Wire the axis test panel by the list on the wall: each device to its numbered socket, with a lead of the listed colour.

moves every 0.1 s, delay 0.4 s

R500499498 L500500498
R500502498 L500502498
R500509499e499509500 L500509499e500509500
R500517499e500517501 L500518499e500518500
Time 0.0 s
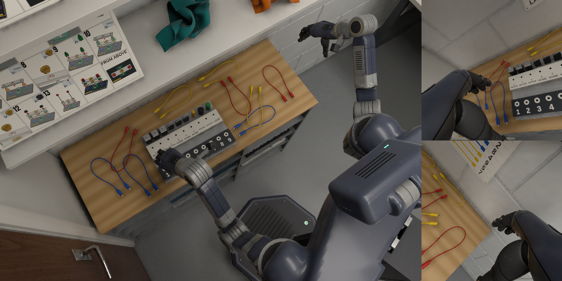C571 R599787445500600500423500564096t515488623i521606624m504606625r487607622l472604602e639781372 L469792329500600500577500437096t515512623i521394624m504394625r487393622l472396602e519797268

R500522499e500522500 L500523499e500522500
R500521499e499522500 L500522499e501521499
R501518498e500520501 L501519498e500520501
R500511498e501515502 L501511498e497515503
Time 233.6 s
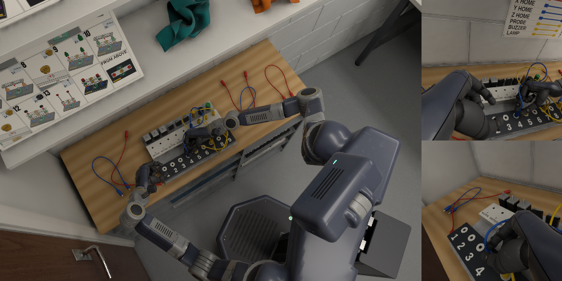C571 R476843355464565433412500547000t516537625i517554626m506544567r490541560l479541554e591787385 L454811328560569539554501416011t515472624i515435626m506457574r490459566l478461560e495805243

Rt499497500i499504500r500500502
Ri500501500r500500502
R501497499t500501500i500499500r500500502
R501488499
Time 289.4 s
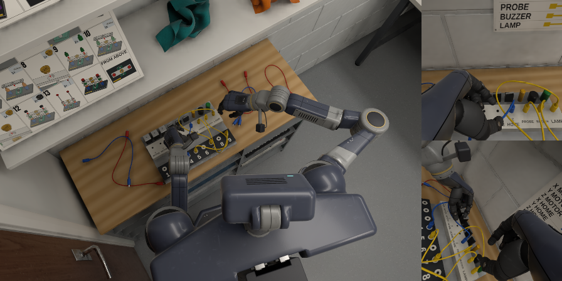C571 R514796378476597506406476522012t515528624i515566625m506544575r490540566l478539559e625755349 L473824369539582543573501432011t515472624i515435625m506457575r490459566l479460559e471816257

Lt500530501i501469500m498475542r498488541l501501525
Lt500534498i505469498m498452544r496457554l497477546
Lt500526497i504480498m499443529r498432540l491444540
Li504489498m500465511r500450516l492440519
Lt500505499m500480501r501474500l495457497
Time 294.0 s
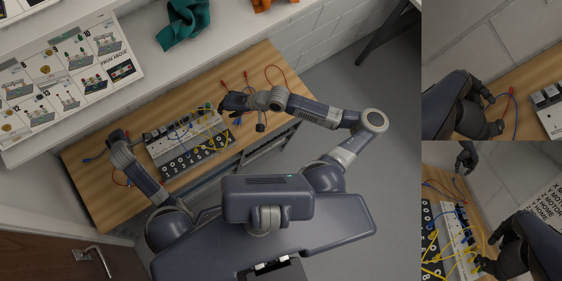C571 R514796378476597506406476522012t515528624i515566625m506544575r490540566l478539559e625755349 L417816355505600504556500417016t515476624i515433625m506457575r490460566l479461560e469813287

L474515497493506515500t500496499i500504499m500500499r500500499l501500500
L474516497493507516500t499503501i499494501m500500501r500500501l500500501
L474516497493507516500m500500501
L473517497494507516500t500502501
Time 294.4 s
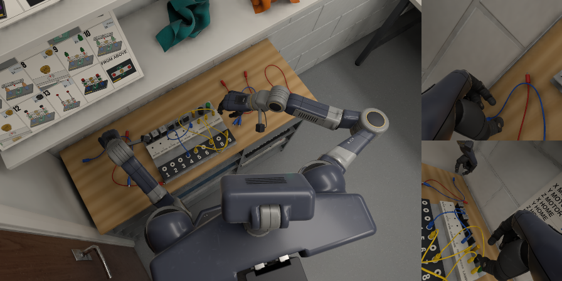C571 R514796378476597506406476522012t515528624i515566625m506544575r490540566l478539559e625755349 L405822354482598491547500412010t515472623i516438624m506457573r490460565l479461559e467814287

L472518497494507516500
L471519497495506517500
L469520496496506517500
L466522496496507517500
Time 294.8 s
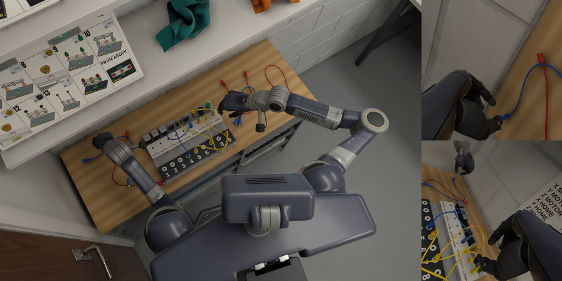C571 R514796378476597506406476522012t515528624i515566625m506544575r490540566l478539559e625755349 L393829353459590483538500407010t515471624i515436625m506457574r490460565l479461559e467814284

L465524496496507516500
L475528496497505512500
L487528498499503507500
L495518499
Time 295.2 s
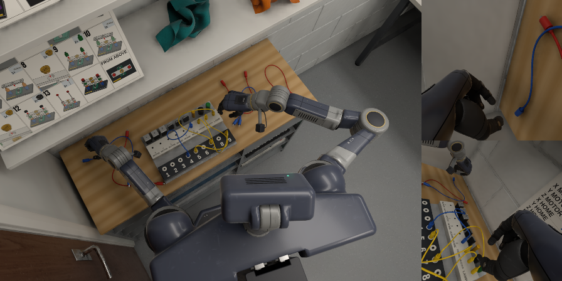C571 R514796378476597506406476522012t515528624i515566625m506544575r490540566l478539559e625755349 L379837352437575481529500404011t515472624i515435625m506457575r490460566l478461559e467815281

L499506499501500502500
hold
L501500499500500500500
L500499499
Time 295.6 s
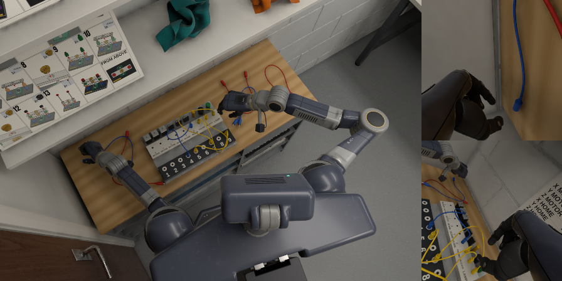C571 R513796378476597506406476522012t515528624i515566625m506544575r490540566l478539559e625755349 L367848351423562483521499402011t515472624i515435625m506457575r490460566l478461559e466815280

hold
hold
hold
L500507499
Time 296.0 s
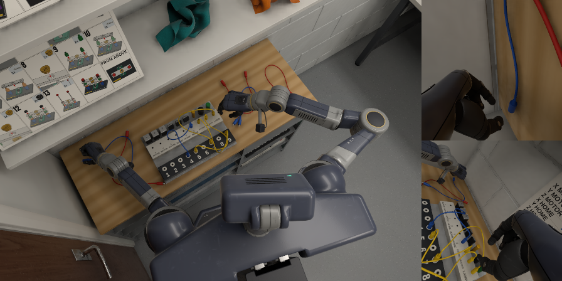C571 R514796378476597506406476522012t515528624i515566625m506544575r490540566l478539559e625755349 L367850351422561483521500402011t515472624i515435625m506457575r490460566l478461559e466815280

L500515500500499500500
L500516500
L500513500501499500500
L500511499
L501508499
L501505499
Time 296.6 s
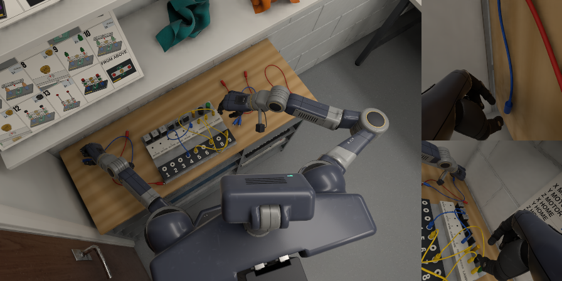C571 R514796378476597506406476522012t515528624i515566625m506544575r490540566l478539559e625755349 L367853351422561482522500402011t515472624i515435625m506457575r490460566l478461559e466815280

hold
hold
hold
Lt501494500i500503500
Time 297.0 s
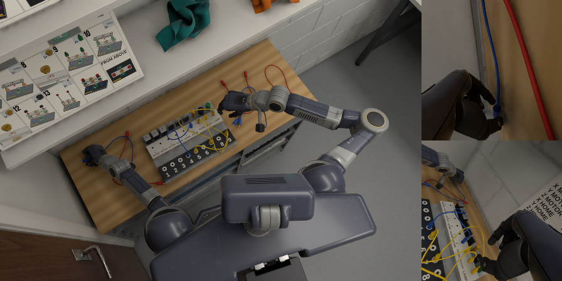C571 R514796378476597506406476522012t515528624i515566625m506544575r490540566l478539559e625755349 L367858351423561482523500403011t515472624i515435625m506457575r490460566l478461559e466815281

hold
Li500504500
Lt501495500i501504500
Lt501496500i501504500
Lt501496500i501505500
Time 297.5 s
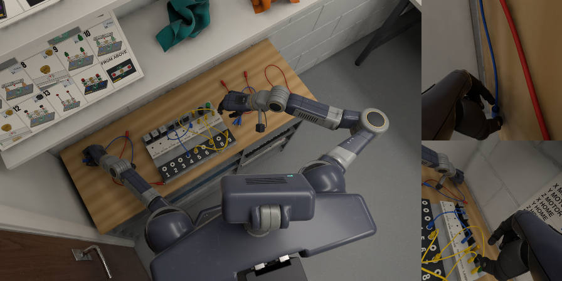C571 R514796378476597506406476522012t515528624i515566625m506544575r490540566l478539559e625755349 L367858351423561482523500403009t514470624i515435625m506457575r490460566l478461559e466815281

Lt500495500i500506500
Lt500497499i500504499
Lt501491497i501510497m500500498r500500498l501500499
Lt502484494i503516494m500500497r500500497l501500497
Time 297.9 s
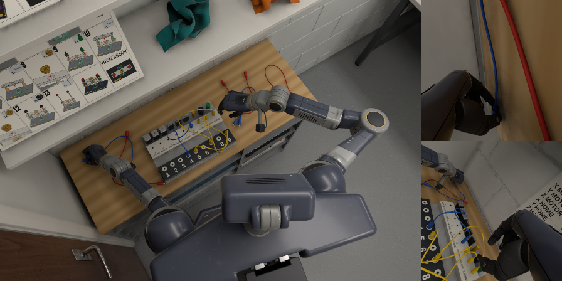C571 R514796378476597506406476522012t515528624i515566625m506544575r490540566l478539559e625755349 L367858351422561482523501403003t515465625i515437626m506457574r490460566l478461559e466815281

Lt502483493i503517493
Lt502483494i503519493m500500497r500500497
Lm500500497r500500497l500500498
Lm500500497l500500498
